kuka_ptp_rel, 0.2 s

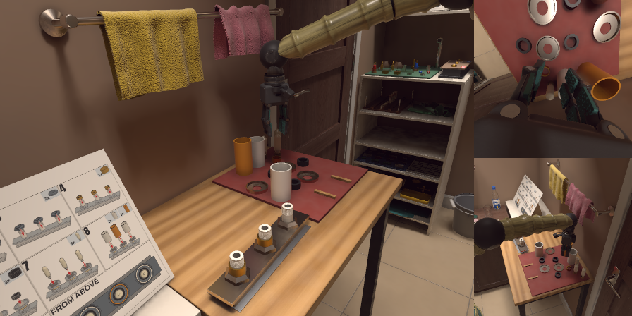R joints 135 26 24 78 -38 -69 60, 868 -324 979, -1 0 -100, 69 72 -1, 40. Torso joints 500. Camera 444 556 1315, 50 -76 -41, -85 -53 -6

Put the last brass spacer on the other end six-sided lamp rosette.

PTP_REL {A1 -1.63, A2 0.99, A3 -0.68, A4 -2.74, A5 -0.25, A6 -0.41, A7 -3.43}
